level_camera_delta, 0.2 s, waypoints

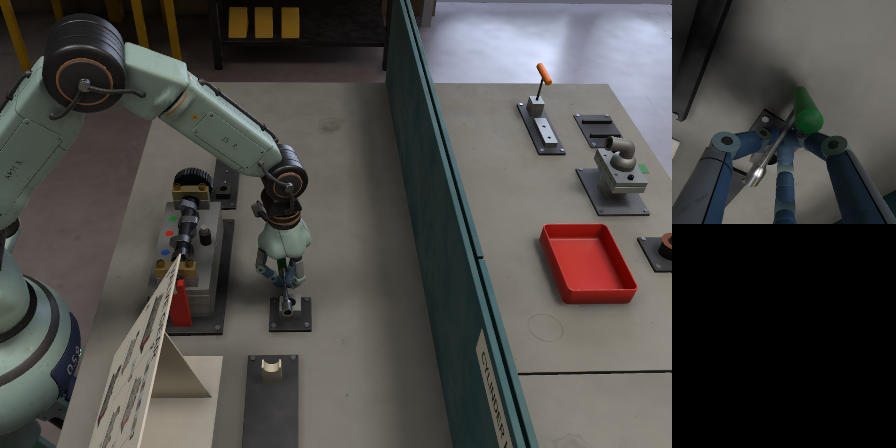R -68 924 836, 1 100 -5, 99 0 13, 3, tips 0 -14 146, 5 5 144, -6 5 143. Base. Camera 977, 2 68 73, 100 -3 0

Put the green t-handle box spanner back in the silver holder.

R500500500500499501516t500525485i476483478m523485480 B500500500
